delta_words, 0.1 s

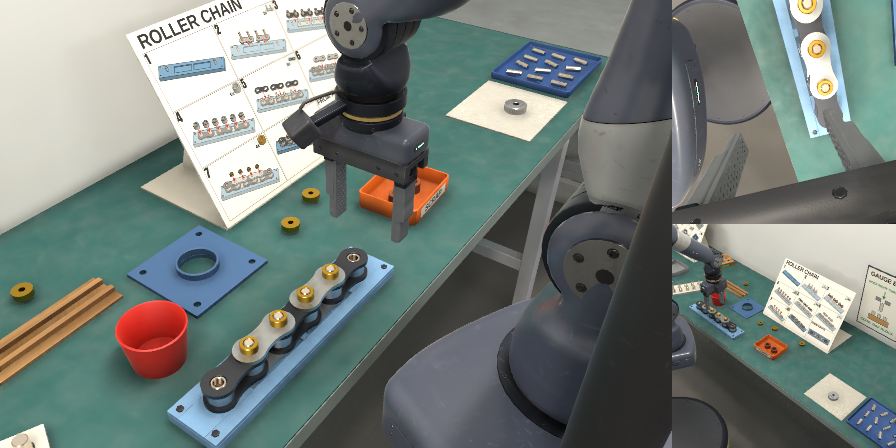R 35 427 573, 1 100 -1, -81 1 58, 70. Base. Camera 593, 0 61 80, 100 0 0

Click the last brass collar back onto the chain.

done
